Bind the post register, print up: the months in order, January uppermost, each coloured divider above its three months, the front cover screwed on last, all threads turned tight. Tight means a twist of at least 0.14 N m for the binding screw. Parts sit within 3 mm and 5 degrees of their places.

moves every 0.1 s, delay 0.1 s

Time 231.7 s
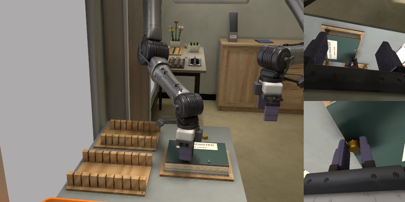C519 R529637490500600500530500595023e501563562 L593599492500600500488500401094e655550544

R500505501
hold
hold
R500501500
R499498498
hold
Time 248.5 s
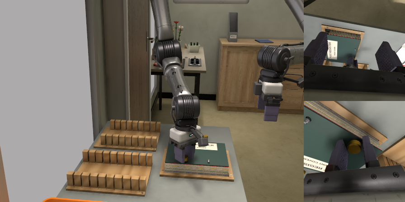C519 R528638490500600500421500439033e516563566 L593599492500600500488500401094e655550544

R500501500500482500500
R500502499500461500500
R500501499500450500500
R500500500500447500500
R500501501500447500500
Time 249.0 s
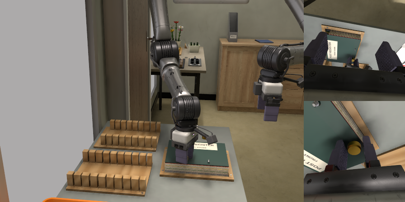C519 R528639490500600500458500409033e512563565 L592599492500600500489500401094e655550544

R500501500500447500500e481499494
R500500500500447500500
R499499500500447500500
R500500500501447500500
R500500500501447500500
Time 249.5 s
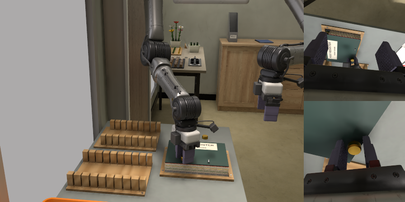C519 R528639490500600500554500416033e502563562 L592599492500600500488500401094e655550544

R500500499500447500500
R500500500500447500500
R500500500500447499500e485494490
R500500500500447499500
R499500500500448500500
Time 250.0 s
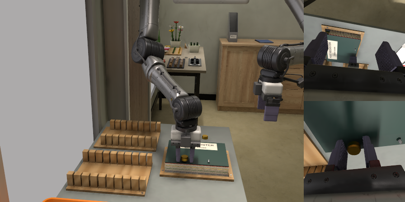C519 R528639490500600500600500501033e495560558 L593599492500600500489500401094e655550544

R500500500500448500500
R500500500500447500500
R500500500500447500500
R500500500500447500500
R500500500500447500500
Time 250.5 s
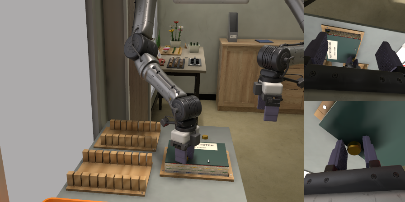C519 R528639490500600500554500584033e489557553 L592599492500600500488500401094e655550544

R500499500500447500500
R500500500500447500500
R500500500500447500500
R500500500500447500500
R501500499500447500500
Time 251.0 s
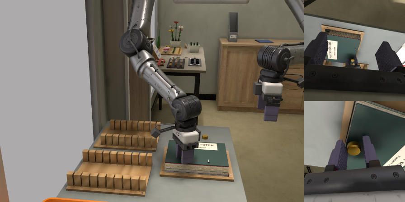C519 R528639490500600500458500591033e485553548 L593599492500600500489500401094e655550544

R500500500500447500500
R500500500500447500500e495490489
R499500500500448500500
R499499499500465500500
R500500500500486500500
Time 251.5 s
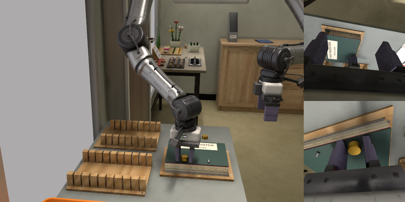C519 R528639490500600500401500514033e483548543 L592599492500600500489500401094e655550544

R501500501
R501500501500500500467
R500500500
hold
hold
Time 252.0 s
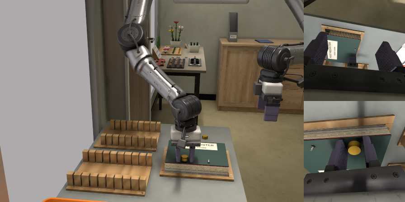C519 R528639490500600500400500502033e483548542 L593599492500600500489500401094e655550544

hold
hold
R500500500500502500500
R500500500500518500500
R500500500500539500500
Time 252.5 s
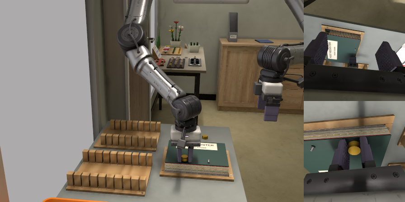C519 R528639490500600500400500503023e483548542 L593599492500600500489500401094e655550544

R500500500500551500500
R500500500500553500500
R500500500500553500500
R500500500500553500500
R500500500500553500500
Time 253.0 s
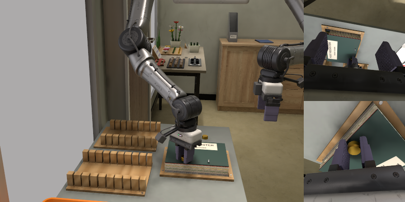C519 R528639490500600500438500579023e485552547 L593599492500600500489500401094e655550544

R500500500500553500500
R500500500500553500500
R500500500500553500500e505506507
R500500500500553500500
R500500500500553500500
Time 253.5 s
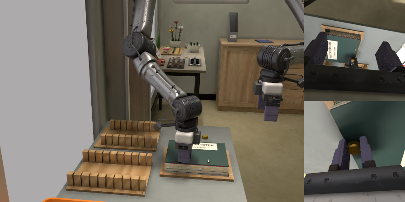C519 R528639490500600500533500594023e488556551 L593599492500600500488500401094e655550544

R500500500500553500500
R500500500500553500500
R500500500500553500500
R500500500500553500500
R500500500500553500500
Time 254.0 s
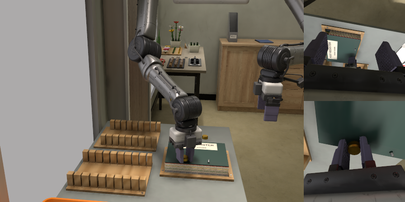C519 R528639490500600500597500523023e493560556 L593599492500600500489500401094e655550544

R500500500500553500500
R500500500500553500500
R500500500500553500500e511503507
R501500500500553500500
R501500500500553500500
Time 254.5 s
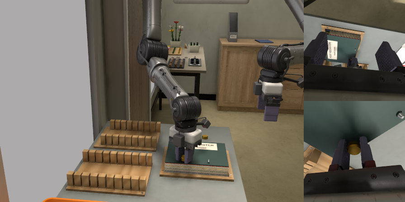C519 R528639490500600500572500430023e500562561 L593599492500600500489500401094e655550544

R501500500500553500500
R501500500500553500500
R501500500500553500500
R501500500500553500500
R501500500500553500500e515499503
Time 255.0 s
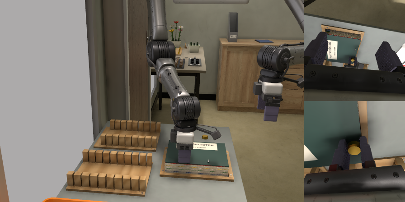C519 R528639490500600500480500402023e509563564 L592599492500600500489500401094e655550544

R501500500500551500500
R500500500500535500500
R500500500500514500500
hold
hold
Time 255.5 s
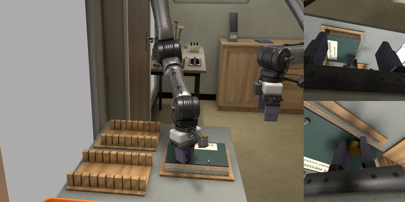C519 R528639490500600500421500439023e516563566 L593599492500600500489500401094e655550544

R500500500500500500510
hold
hold
hold
hold
hold
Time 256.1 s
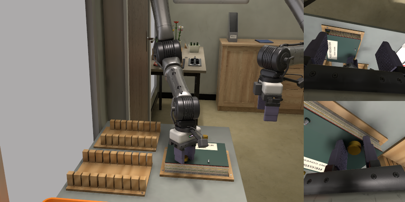C519 R528639490500600500420500439033e516563566 L592599492500600500488500401094e655550544

R500500499500491500500
R500500499500471500500
R500500500500454500500
R500500501500448500500
R500500500500447500500e480500496
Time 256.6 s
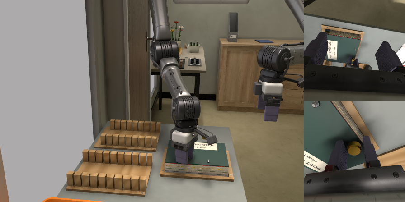C519 R528639490500600500458500409033e513563565 L592599492500600500488500401094e655550544

R500500500500447500500
R499500500500447500500
R500500500500447499500
R500500500500447500500
R500500500500447500500
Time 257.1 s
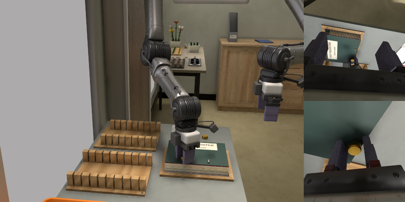C519 R528639490500600500554500416033e503563562 L593599492500600500489500401094e655550544

R500500500500448500500
R500500500501447500500
R500500500501447500500e485493489
R500499499500447500500
R499500500500447500500
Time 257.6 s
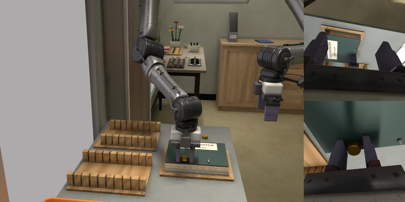C519 R528639490500600500600500500033e496561558 L593599492500600500489500401094e655550544

R500500500500447500500
R501500500500447499500
R500500500500447500500
R500500500500447500500
R500500500500448500500
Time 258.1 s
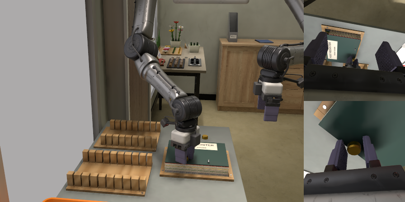C519 R528639490500600500553500584033e490557553 L592599492500600500489500401094e655550544

R499499499500448500500
R500500500501447500500
R500500500500447500500
R500500500500447500500
R500499500500447500500
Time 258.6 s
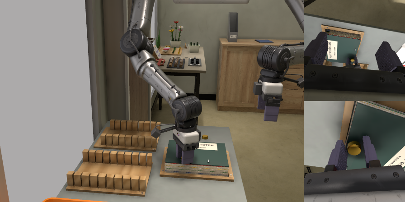C519 R528639490500600500458500591033e486553548 L593599492500600500489500401094e655550544

R500500500500447500500
R500500500500447500500
R500500500500447500500e496490489
R500500500500455500500
R500500499500476500500
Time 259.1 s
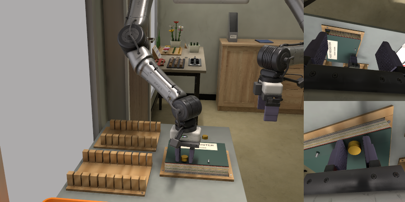C519 R528639490500600500401500515033e484549543 L593599492500600500489500401094e655550544

hold
hold
R500499500500500500467
hold
hold
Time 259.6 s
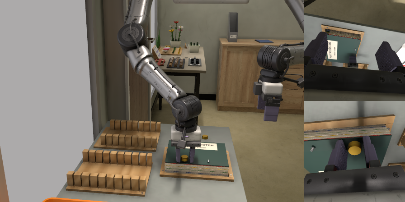C519 R528639490500600500400500502033e483548542 L593599492500600500489500401094e655550544

hold
hold
hold
R500500500500508500500
R500500500500529500500
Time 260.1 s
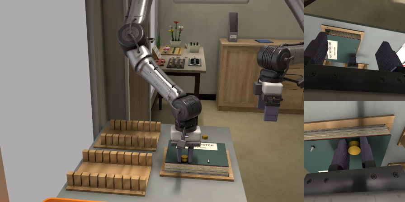C519 R528639490500600500400500504024e483548542 L592599492500600500489500401094e655550544

R500500500500546500500
R500500500500552500500
R500500500500553500500
R500500500500553500500
R500500500500553500500
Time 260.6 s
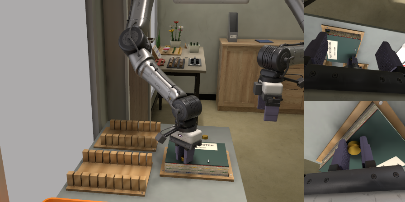C519 R528639490500600500438500579024e485551546 L593599492500600500489500401094e655550544

R500500500500553500500
R500500500500553500500
R500500500500553500500
R500500500500553500500e505506507
R500500500500553500500
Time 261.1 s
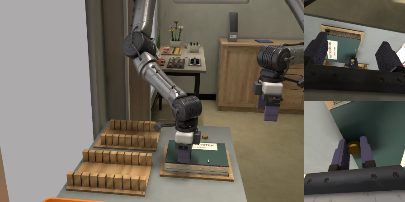C519 R528639490500600500533500594024e488556551 L593599492500600500489500401094e655550544

R500500500500553500500
R500500500500553500500
R500500500500553500500
R500500500500553500500
R500500500500553500500
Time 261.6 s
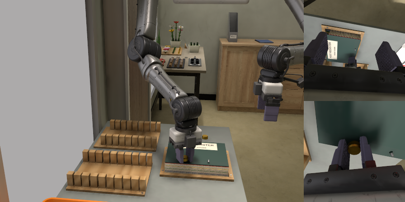C519 R528639490500600500597500523024e493559556 L593599492500600500489500401094e655550544

R500500500500553500500
R500500500500553500500
R501500500500553500500
R501500500500553500500e512503506
R501500500500553500500
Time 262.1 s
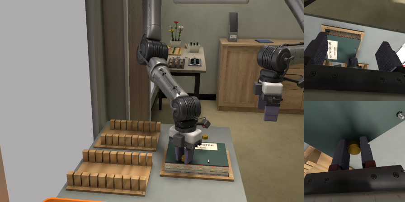C519 R528639490500600500572500430024e500562560 L592599492500600500489500401094e655550544

R501500500500553500500
R501500500500553500500
R501500500500553500500
R501500500500553500500
R501500500500553500500
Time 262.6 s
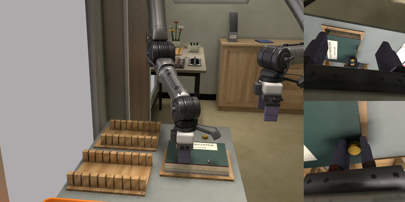C519 R528639490500600500480500402024e508563564 L592599492500600500489500401094e655550544

R501500500500553500500e514499502
R501500500500545500500
R501500500500524500500
R501500500500507500500
hold
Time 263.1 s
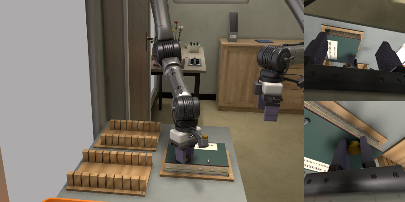C519 R528639490500600500421500439024e515563565 L592599492500600500488500401094e655550544

hold
hold
R501500500500500500510
hold
hold
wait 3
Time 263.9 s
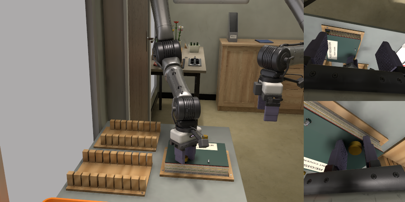C519 R528639490500600500421500439034e515563565 L593599492500600500489500401094e655550544

R499500499500498500500
R499500499500482500500
R500500500500461500500
R499500501500450500500
R500500500500447500500
R500500500500447500500
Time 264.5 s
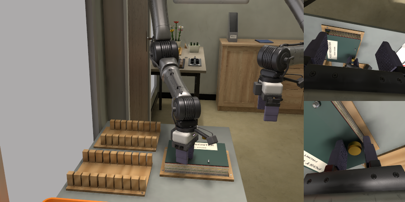C519 R528639490500600500458500409034e511563565 L592599492500600500489500401094e655550544

R500500500500447500500e481499494
R500500500500447499500
R499500500500447500500
R500500500500447500500
R500500500501448500500
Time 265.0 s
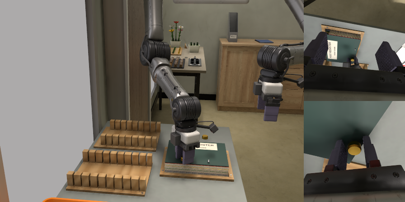C519 R528639490500600500554500416034e502563562 L592599492500600500488500401094e655550544

R500500500501448500500
R500500500500447500500
R500500500500447500500
R500500500500447500500e486493489
R500500499500447500500
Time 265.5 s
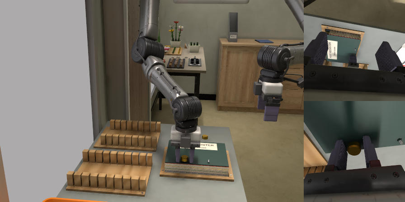C519 R528639490500600500600500500034e495560558 L593599492500600500489500401094e655550544

R499500499500447500500
R500500500501447500500
R500499500501447500500
R500499500500447499500
R500500500500447499500
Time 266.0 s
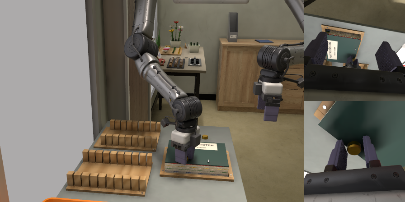C519 R528639490499600500554500584034e489557552 L593599492500600500489500401094e655550544

R500501501500447500500
R501500499500447500500
R500500500500447500500
R499499500500447500500
R499500500500447500500
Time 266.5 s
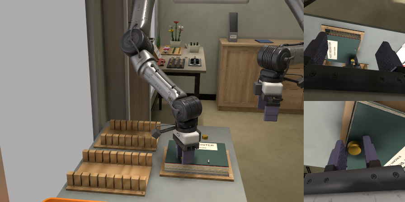C519 R528639490500600500458500591034e486553547 L593599492500600500489500401094e655550544

R500500499500447500500
R501500500500447500500
R500499500500449500500
R500500500500465500500e496493492
R500500500500486500500
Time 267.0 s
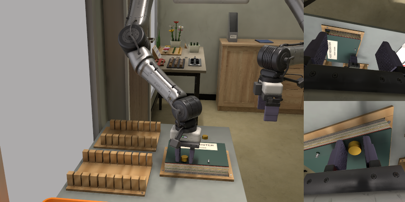C519 R528639490500600500401500515034e484549543 L593599492500600500489500401094e655550544

hold
R500500500500500500466
hold
hold
hold
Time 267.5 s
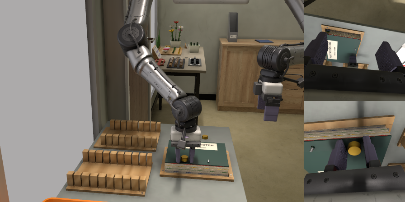C519 R528639490500600500400500502032e483548542 L593599492500600500489500401094e655550544

hold
hold
R500500500500502500500
R500500500500518500500
R500500500500539500500
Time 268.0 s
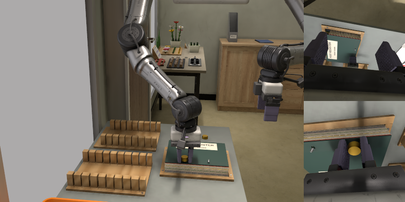C519 R528639490500600500400500506024e483548542 L593599492500600500489500401094e655550544

R500500500500550500500
R500500500500553499500
R500500500500553499500
R500500500500553500500
R500500500500553500500
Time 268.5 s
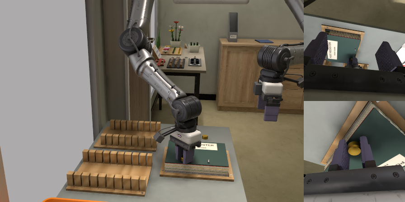C519 R528639490500600500447500585024e485552546 L593599492500600500489500401094e655550544

R501500500500553500500
R501500500500553500500
R500500500500553500500
R500500500500553500500
R500500500500553500500e507505507
